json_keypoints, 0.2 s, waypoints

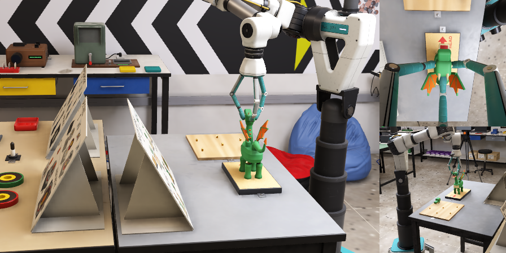R 453 -11 203, -1 -1 -100, -53 85 0, 26, tips 0 -20 198, 18 14 198, -13 8 195. Base. Camera 1732 1241 709, -61 -74 -29, -78 63 3
{"arm": {"points": [454.4, -9.3, 322.7, 465.0, -30.0, 202.8, 440.8, 8.9, 202.7], "thumb": [0.0, -20.5, 197.7], "index": [17.7, 13.7, 198.3], "middle": [-12.8, 7.9, 195.4]}, "base": [0.0, 0.0, 0.000]}

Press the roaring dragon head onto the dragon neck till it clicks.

{"arm": {"points": [452.9, -8.6, 320.7, 460.4, -23.7, 200.9, 444.3, 2.2, 200.5], "thumb": [0.0, 6.5, 188.0], "index": [-16.8, -9.2, 182.2], "middle": [16.1, -9.0, 182.2]}, "base": [0.1, -0.1, 0.000]}
